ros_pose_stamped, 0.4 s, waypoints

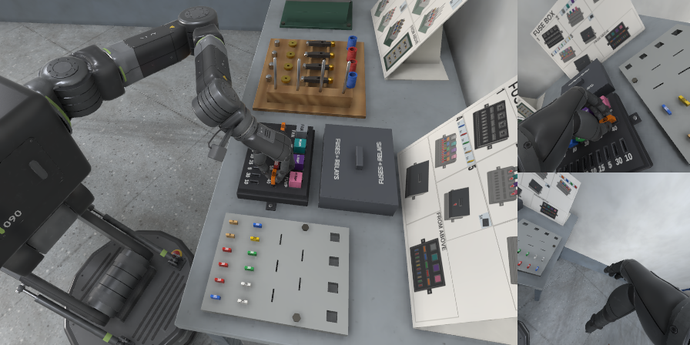R 396 -184 322, 0 0 -100, 100 0 0, 96, tips 15 -12 123, 21 106 124, 4 106 125, -13 107 122, -28 104 102. L 474 306 52, 2 -1 -100, -95 -31 -2, 4, tips 15 -37 124, 25 -55 126, 6 -56 125, -10 -43 56, -22 -42 51. Base. Camera 663 -86 655, -30 51 -81, 90 43 -6
right_pose: {position: {x: 0.3961, y: -0.1838, z: 0.3217}, orientation: {x: -0.707, y: -0.707, z: 0.001, w: 0.001}}
right_gripper: {position: 0.0960}
right_thumb: {thumb_x: 0.0149, thumb_y: -0.0120, thumb_z: 0.1231}
right_index: {index_x: 0.0211, index_y: 0.1056, index_z: 0.1242}
right_middle: {middle_x: 0.0039, middle_y: 0.1063, middle_z: 0.1253}
right_ring: {ring_x: -0.0126, ring_y: 0.1067, ring_z: 0.1216}
right_little: {little_x: -0.0281, little_y: 0.1043, little_z: 0.1022}
left_pose: {position: {x: 0.4741, y: 0.3062, z: 0.0524}, orientation: {x: -0.808, y: 0.589, z: -0.011, w: 0.004}}
left_gripper: {position: 0.0037}
left_thumb: {thumb_x: 0.0150, thumb_y: -0.0367, thumb_z: 0.1243}
left_index: {index_x: 0.0246, index_y: -0.0549, index_z: 0.1259}
left_middle: {middle_x: 0.0056, middle_y: -0.0559, middle_z: 0.1253}
left_ring: {ring_x: -0.0097, ring_y: -0.0432, ring_z: 0.0556}
left_little: {little_x: -0.0220, little_y: -0.0418, little_z: 0.0506}
base: {forward: 0.0000, left: 0.0000, turn_left: 0.000}

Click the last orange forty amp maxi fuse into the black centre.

right_pose: {position: {x: 0.3959, y: -0.1837, z: 0.3218}, orientation: {x: -0.707, y: -0.707, z: 0.000, w: 0.001}}
left_pose: {position: {x: 0.4741, y: 0.3060, z: 0.0453}, orientation: {x: -0.808, y: 0.589, z: -0.012, w: 0.004}}
left_gripper: {position: 0.0000}
left_thumb: {thumb_x: 0.0172, thumb_y: -0.0553, thumb_z: 0.1174}
left_index: {index_x: 0.0219, index_y: -0.0444, index_z: 0.1219}
left_middle: {middle_x: 0.0052, middle_y: -0.0470, middle_z: 0.1212}
left_ring: {ring_x: -0.0098, ring_y: -0.0425, ring_z: 0.0557}
left_little: {little_x: -0.0215, little_y: -0.0414, little_z: 0.0510}
base: {forward: 0.0001, left: 0.0000, turn_left: 0.000}
